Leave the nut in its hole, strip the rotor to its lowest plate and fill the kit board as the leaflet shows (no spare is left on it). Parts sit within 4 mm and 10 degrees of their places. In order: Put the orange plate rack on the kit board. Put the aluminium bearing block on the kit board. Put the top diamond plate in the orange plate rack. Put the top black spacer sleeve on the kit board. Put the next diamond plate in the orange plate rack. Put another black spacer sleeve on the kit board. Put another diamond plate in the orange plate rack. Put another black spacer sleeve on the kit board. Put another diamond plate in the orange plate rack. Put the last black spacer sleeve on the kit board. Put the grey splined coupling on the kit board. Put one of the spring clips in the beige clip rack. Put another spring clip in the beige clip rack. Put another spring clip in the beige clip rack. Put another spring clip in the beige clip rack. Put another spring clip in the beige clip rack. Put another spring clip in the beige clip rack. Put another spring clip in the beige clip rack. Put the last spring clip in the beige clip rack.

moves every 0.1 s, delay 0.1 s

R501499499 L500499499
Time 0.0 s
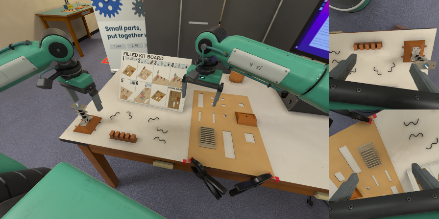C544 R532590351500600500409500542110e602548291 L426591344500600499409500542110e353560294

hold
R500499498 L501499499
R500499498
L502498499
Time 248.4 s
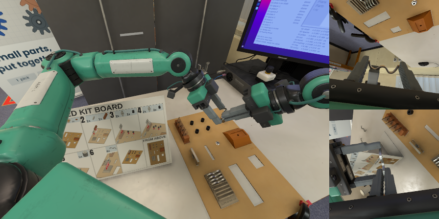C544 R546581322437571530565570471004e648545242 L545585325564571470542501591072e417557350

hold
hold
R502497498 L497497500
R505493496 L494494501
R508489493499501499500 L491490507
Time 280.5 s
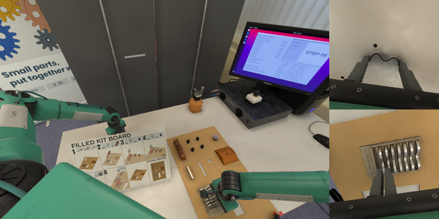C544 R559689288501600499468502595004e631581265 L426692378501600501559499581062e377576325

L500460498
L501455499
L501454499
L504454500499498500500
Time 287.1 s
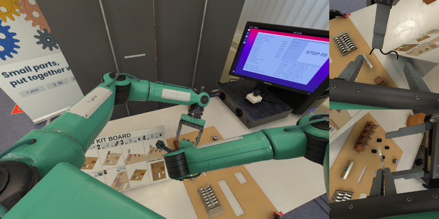C544 R526642328531572563527430566004e596570293 L523643338471571436409500542083e453573351

R527501466480487499500 L509459516
R536506458475483499500 L514466525
R542511452472480500500 L514476526
R543519448471477502500 L510488518
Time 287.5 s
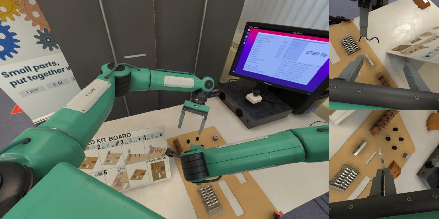C544 R537643313521587544510453588004e615562283 L528627347471571436409500541083e459566352

R541527449472477504500e552492457 L504498508
R538535452475478506500e544498458 L501502502
R532541459479480506500e533507465 L499503500
R524544469484485506500e519516476
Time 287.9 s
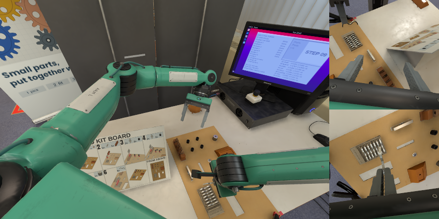C544 R554656293506599513480488597004e633562266 L529627351470571436409500542083e461566351

R515544480490490504500e508520488
R508544489495495502500e501528494 L499500500
R502539496e499537493
R500533499e499535492
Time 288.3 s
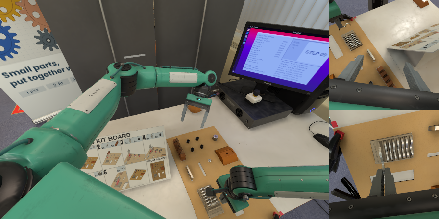C544 R560675285500600500468500595004e635573262 L529627351470571436409500542083e461567351

R500524499
R500516499
R499508499500500500500
hold
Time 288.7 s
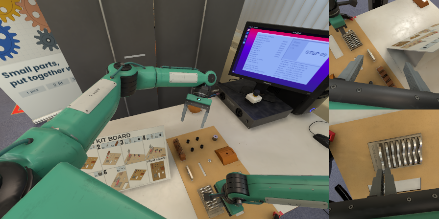C544 R560685286500600500469500595004e634580261 L529627351470571436409500542083e461567351

hold
hold
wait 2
R499499500 L498499499
hold
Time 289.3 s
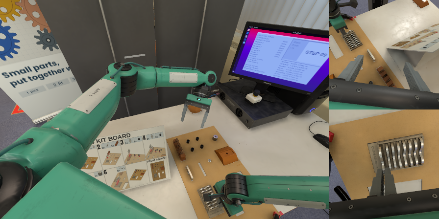C544 R560685285500600500468500595004e634580261 L529627351470571436409500542083e461567351

hold
hold
R499501499501500500500
R498503499
R498504499501500499500
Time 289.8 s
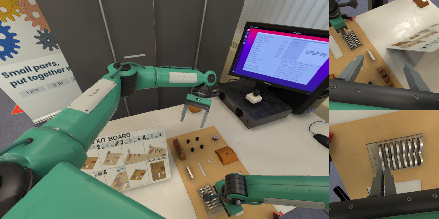C544 R560686286500600501468499595004e634581261 L529627351470571436409500542083e461567351

R499504500501500499500
R499504499
R499505499
R499504499
